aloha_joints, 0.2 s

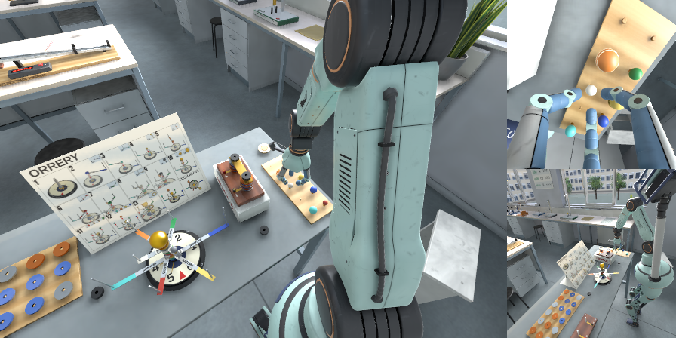R joints 29 23 123 6 29 63, 340 -198 918, 0 -1 -100, -12 -99 1, 33, tips 0 -25 147, 21 12 147, -21 12 147. Torso joints 295. Base. Camera 34 168 1541, 52 -35 -78, -55 -84 0
[0.507, 0.394, 2.146, 0.100, 0.503, 1.099, 0.23, 0.000, -0.025, 0.147, 0.021, 0.012, 0.147, -0.021, 0.012, 0.147, 0.295, 0.000, 0.000, 0.000]

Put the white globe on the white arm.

[0.504, 0.435, 2.150, 0.109, 0.459, 1.091, 0.23, 0.000, -0.025, 0.147, 0.021, 0.013, 0.147, -0.021, 0.012, 0.147, 0.294, 0.000, 0.000, 0.000]
